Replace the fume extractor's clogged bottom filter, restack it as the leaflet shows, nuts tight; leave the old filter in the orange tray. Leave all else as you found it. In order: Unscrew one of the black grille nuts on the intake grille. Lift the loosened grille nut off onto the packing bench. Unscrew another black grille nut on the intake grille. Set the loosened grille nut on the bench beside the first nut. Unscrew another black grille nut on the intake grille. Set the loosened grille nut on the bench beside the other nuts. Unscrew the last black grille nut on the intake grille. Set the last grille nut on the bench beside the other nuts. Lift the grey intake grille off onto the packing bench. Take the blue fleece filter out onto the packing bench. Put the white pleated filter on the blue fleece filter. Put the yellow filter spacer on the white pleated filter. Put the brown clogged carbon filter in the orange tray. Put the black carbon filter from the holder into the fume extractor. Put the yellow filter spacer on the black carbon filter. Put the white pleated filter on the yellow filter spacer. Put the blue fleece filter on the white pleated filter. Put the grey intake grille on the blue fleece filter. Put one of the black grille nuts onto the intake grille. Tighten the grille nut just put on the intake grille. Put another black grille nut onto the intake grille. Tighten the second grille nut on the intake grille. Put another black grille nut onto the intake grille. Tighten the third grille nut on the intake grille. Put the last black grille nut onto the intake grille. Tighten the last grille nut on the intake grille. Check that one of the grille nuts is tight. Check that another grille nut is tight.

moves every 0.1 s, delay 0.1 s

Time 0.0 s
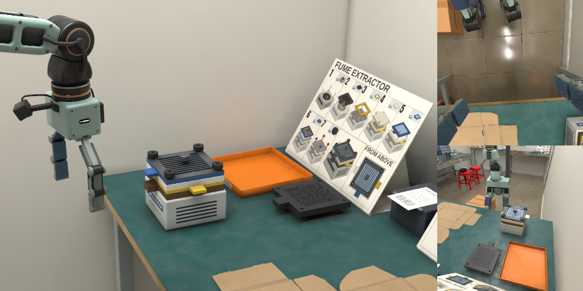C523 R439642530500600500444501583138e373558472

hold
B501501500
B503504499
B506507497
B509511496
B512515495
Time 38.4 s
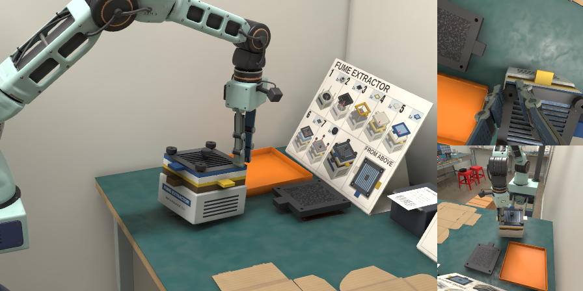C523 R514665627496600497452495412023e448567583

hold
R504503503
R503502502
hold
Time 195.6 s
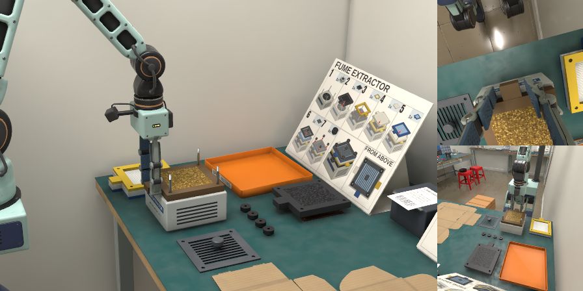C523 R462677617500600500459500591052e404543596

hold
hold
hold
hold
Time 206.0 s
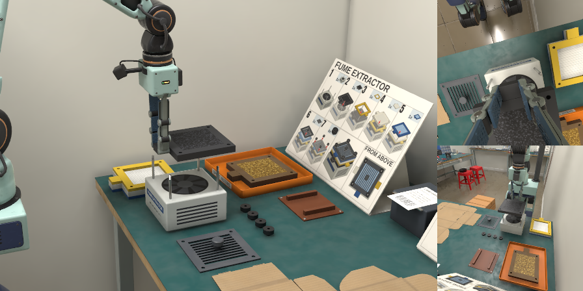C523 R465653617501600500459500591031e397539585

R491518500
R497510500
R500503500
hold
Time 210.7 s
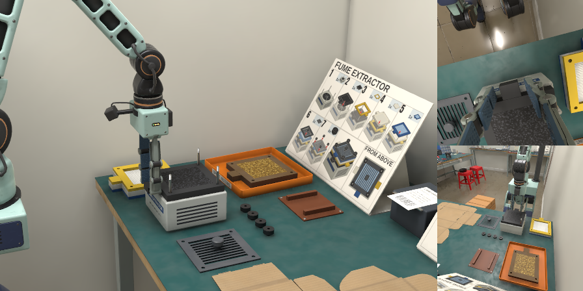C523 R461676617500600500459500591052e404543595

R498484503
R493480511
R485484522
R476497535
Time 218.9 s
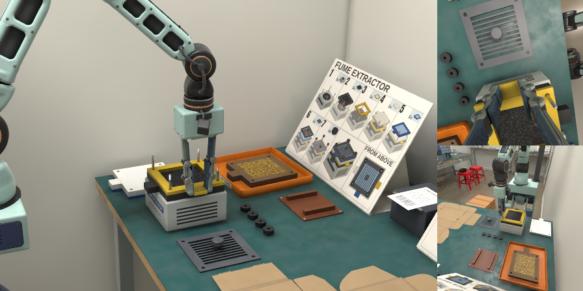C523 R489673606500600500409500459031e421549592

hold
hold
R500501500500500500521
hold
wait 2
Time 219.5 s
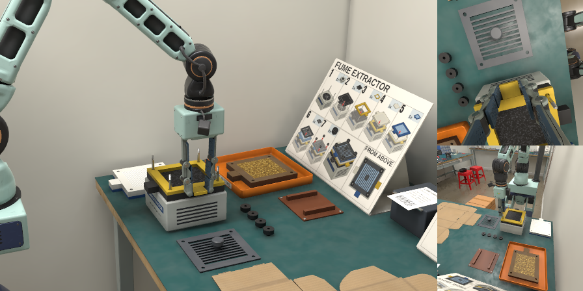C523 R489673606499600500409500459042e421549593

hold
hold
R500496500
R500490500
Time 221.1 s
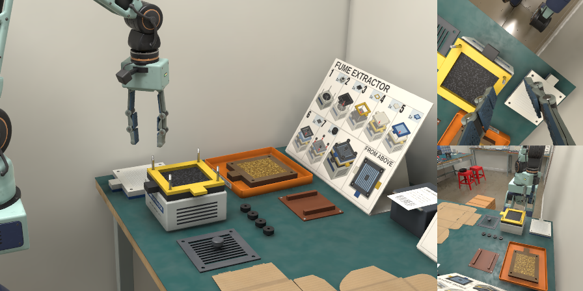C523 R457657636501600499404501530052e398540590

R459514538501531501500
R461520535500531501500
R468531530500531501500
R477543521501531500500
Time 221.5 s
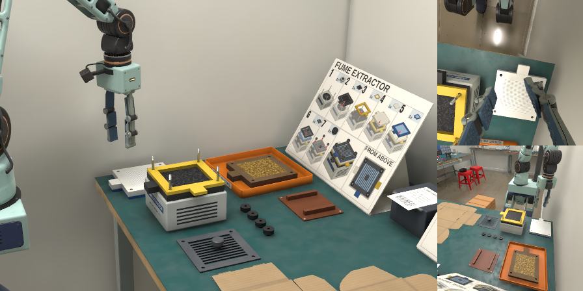C523 R439664652500600499428501570052e394542597

R488548512501527500500
R495545505501520500500
R500534501501512500500
R501520499501506500500
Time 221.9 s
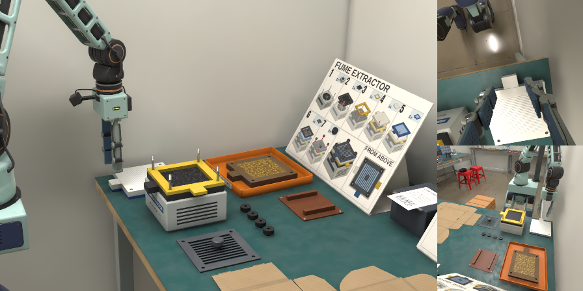C523 R434684657500600499457501590052e395548611

R501509499
hold
hold
hold
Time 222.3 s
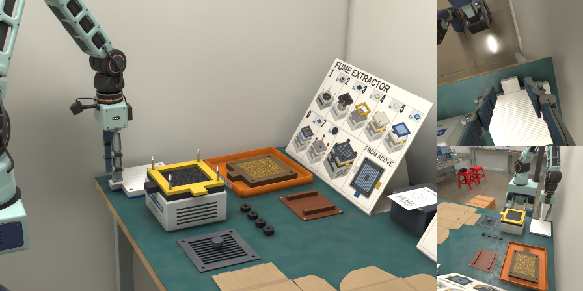C523 R434688657500600500460500592052e396550615

R500508500e500504507
R500516500e503508512
R500516501e505508511
R501511500e504505507
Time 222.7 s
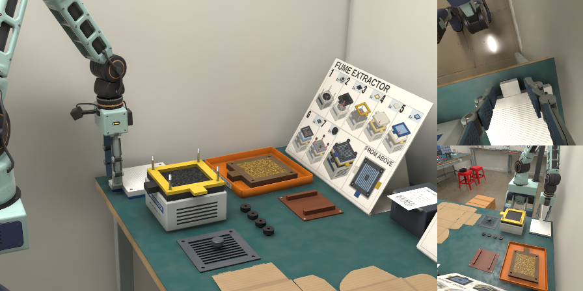C523 R434692657500600500460500592052e397552617

Re502503503
R500502500
hold
R500500500500499500468
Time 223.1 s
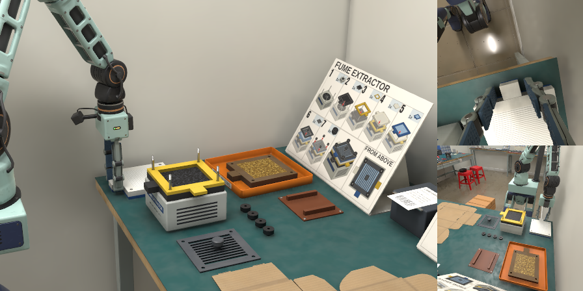C523 R435694657500600500460500592052e398553619

hold
hold
hold
hold
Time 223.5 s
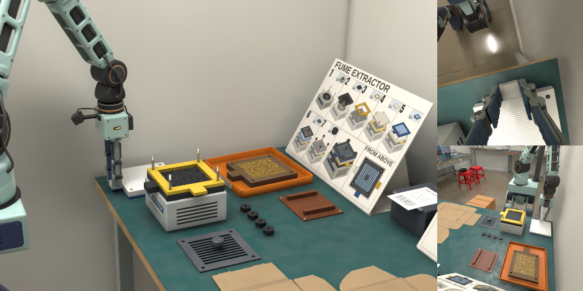C523 R435694657500600500459500591032e398553619

hold
hold
hold
R500496500
R500489500
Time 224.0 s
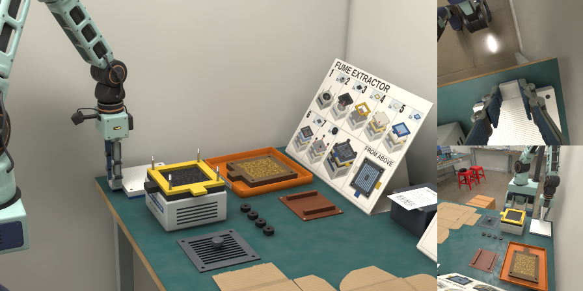C523 R435694657500600500459500591031e398553619

R500474500
R499460500
R500450500
R502447499500501500500
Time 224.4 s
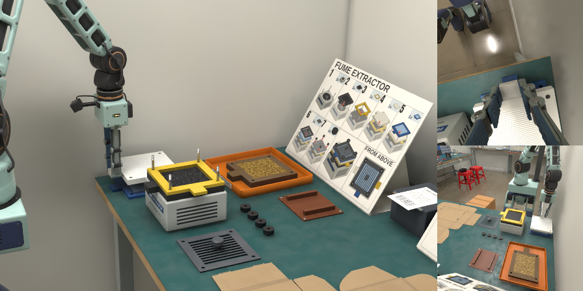C523 R435683657500600500459500591031e395548612

R508450497500505501500
R515456495499511501500
R522467492499524500500
R527478491499536500500
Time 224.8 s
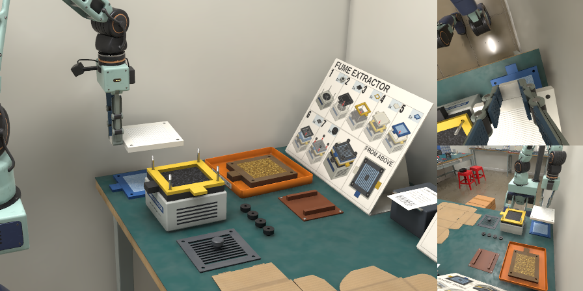C523 R438661656500600501467499595031e391542599

R531487490500542500500
R534492490500543500500e504504510
R535495489500543500500
R535497489500543499500
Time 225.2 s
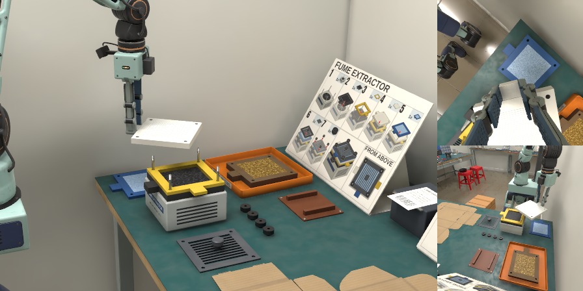C523 R451654651499600500527500596031e393543600

R535500488500542499500
R534502489500541499500
R529509491500534499500
R522516493500524499500
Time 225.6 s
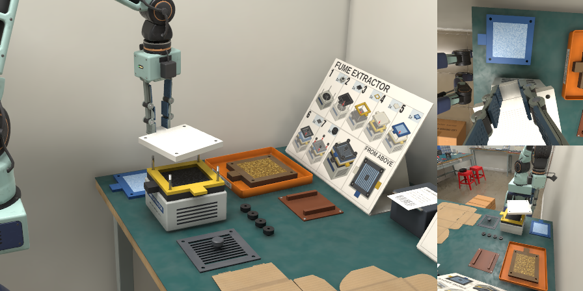C523 R466654646499600500579500561031e397546607

R512514496500513499500
R504508499
R500503500
hold
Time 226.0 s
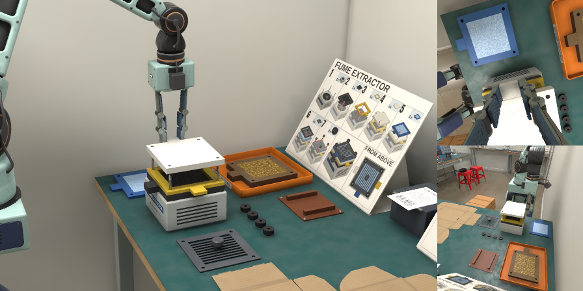C523 R472660644500600500592500540031e401550612

hold
R500500500
R500502500
R500503500
R499504500
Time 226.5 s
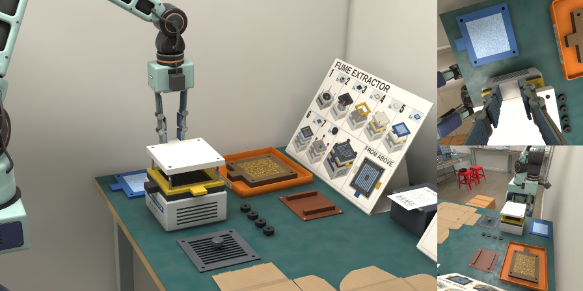C523 R472660644500600500591500541031e401550612

R499505500
R500505500
R501505500
R501506500
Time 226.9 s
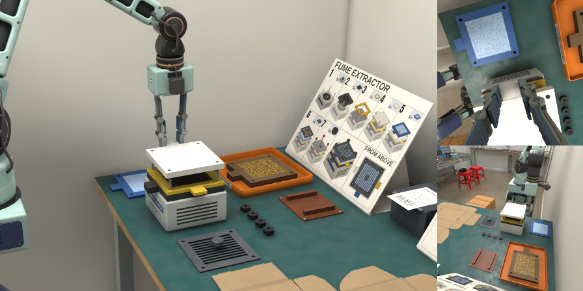C523 R472662644500600500591500541031e401550612

R500506500
R500505500
R500505500
R500505500
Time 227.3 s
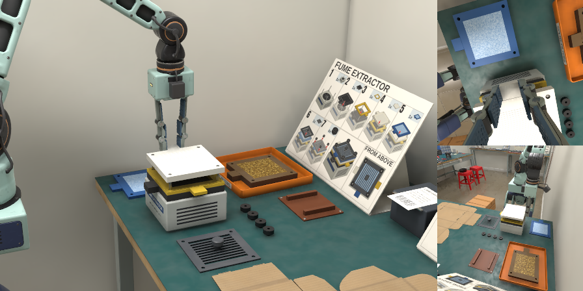C523 R472665644500600500591500541031e402551613

R500505500
R500505500
R500506500
R500506499
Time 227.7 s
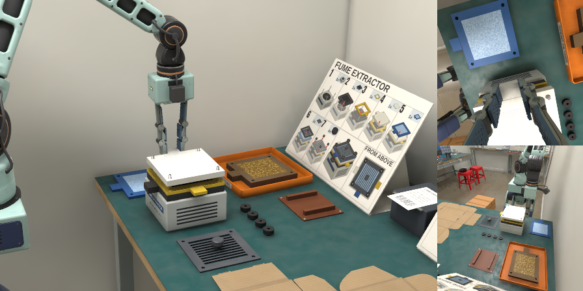C523 R472667644500600500591500541031e403552614

R500505500
R500505500
R500505500
R500504500
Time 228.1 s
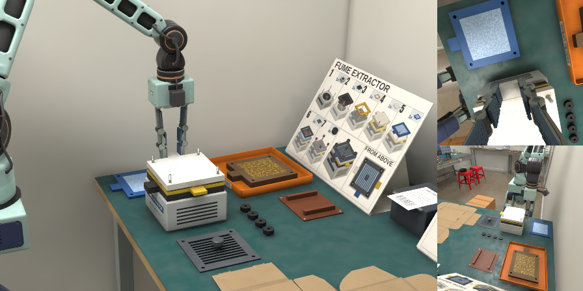C523 R472670644500600500591500541031e403553615

hold
hold
R500500500501500500521
hold
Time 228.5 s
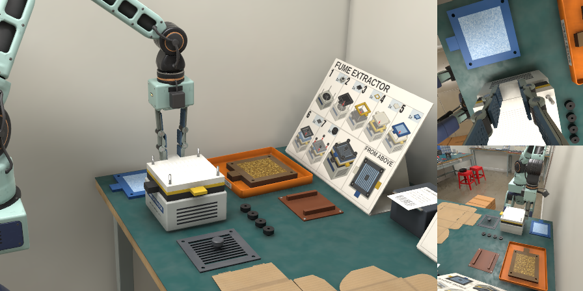C523 R472671644500600499591500541031e404553616

hold
R500500500
hold
R500494500e496499500
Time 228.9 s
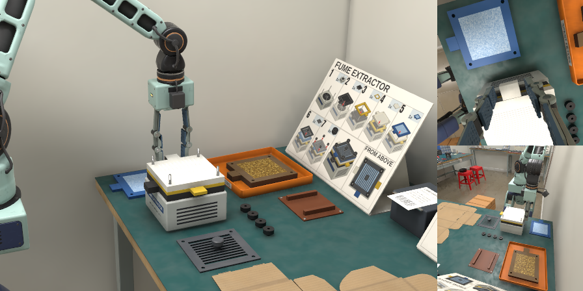C523 R472671644500600500591500541052e404553616

R500485500
R492481503500493500500
R480485507500483500500
R465495512500469500500
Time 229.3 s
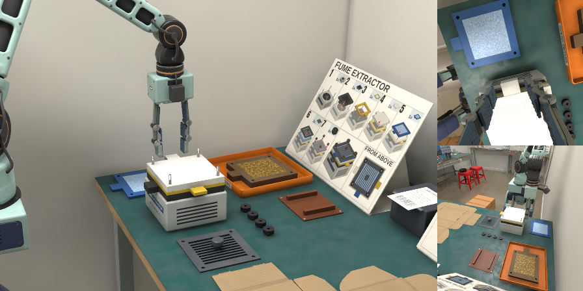C523 R471666645500600500590500544052e401551614

R454505515500457500500
R448514516499450500500
R448518517499448500500
R454527515500448500500
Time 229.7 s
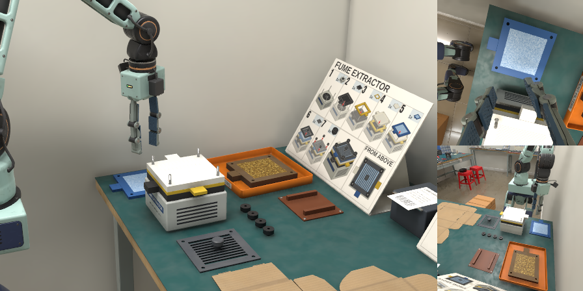C523 R453667651500600500549500587052e395546607

R463537513500449500500
R474542509500456501500
R486541504500467501500
R495532501500480500500
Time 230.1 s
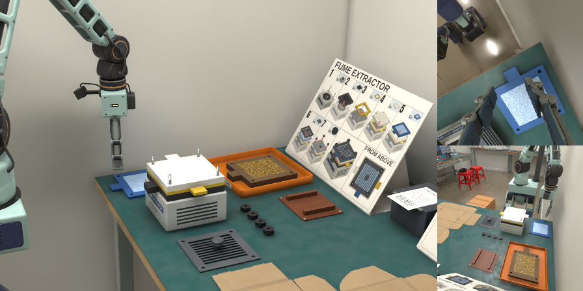C523 R436682657500600500476500597052e395548611

R499519500501492500500
R500508500
hold
hold
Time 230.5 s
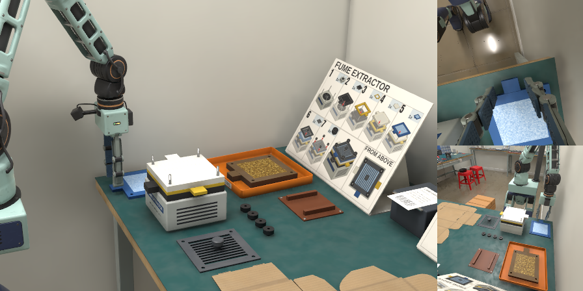C523 R435691657500600500459500591052e399552616

R500501501
R500506501
R500512500
R500512500
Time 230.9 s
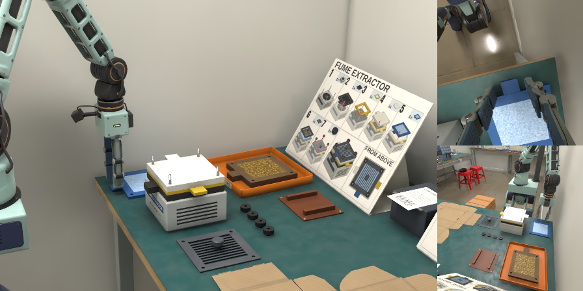C523 R435693657500600501459500591052e399552617

R500509500
R500505500
hold
hold
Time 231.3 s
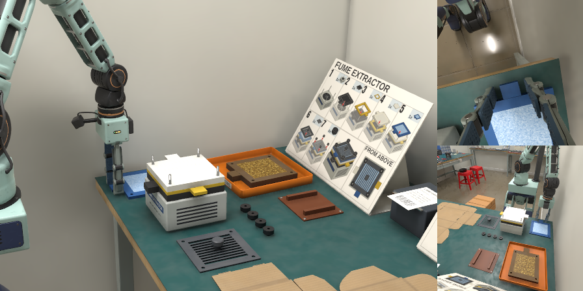C523 R435697657500600500459500591052e401554619

R500500500500500500468
hold
hold
hold
hold
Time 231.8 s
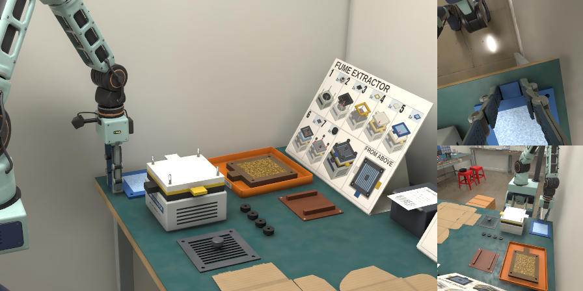C523 R435697657500600501459500591032e401554619

hold
hold
hold
R500496500
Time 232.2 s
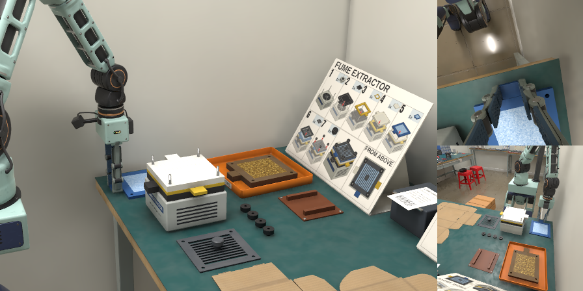C523 R435697657500600501459499591031e401554619

R500489500
R500475500
R500462500e484484479
R500451500
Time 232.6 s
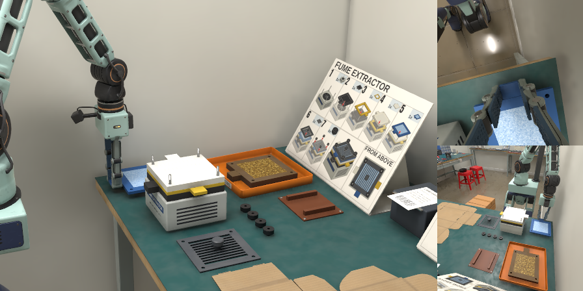C523 R435691657500600501459499591031e399552616

R500447498
R505448491
R511453483
R520464471
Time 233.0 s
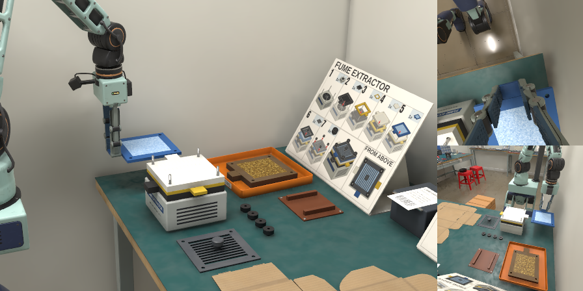C523 R436669656500600501459499591031e393543601

R527476461
R530488456
R531495454
R531498454
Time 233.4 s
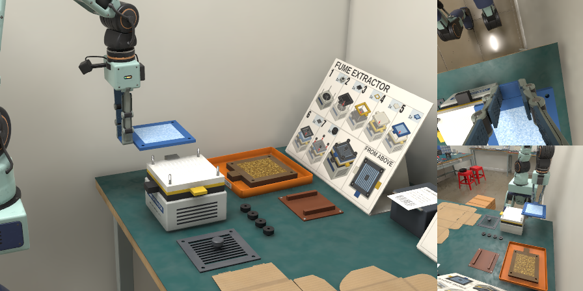C523 R446657640500600501459499591031e393539588

R530499455
R525504461
R520508471
R512509484
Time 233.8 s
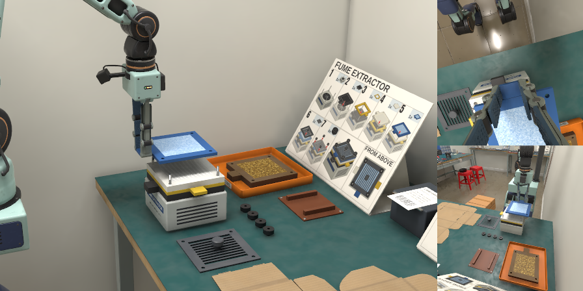C523 R458657621500600501459499591031e395539584

R504508495
hold
hold
hold
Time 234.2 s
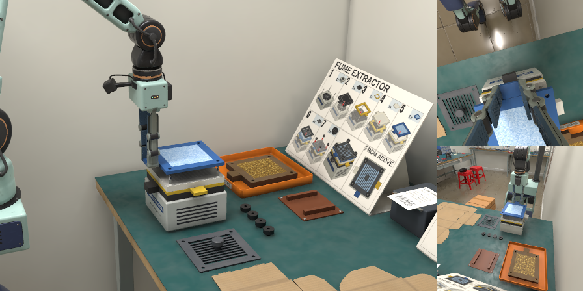C523 R461660617500600500459500591031e397539585

hold
R500501500
R500502500
R500504500
R500505500
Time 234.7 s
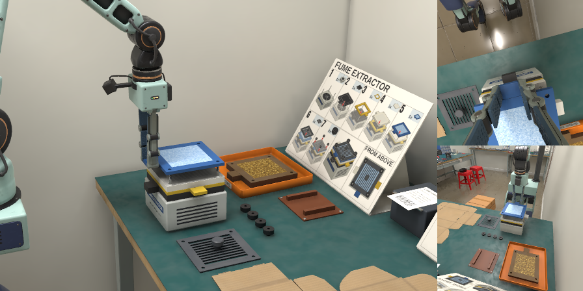C523 R461661617500600500459500591031e397539585

R500506500
R500506500
R500505500
R500505500
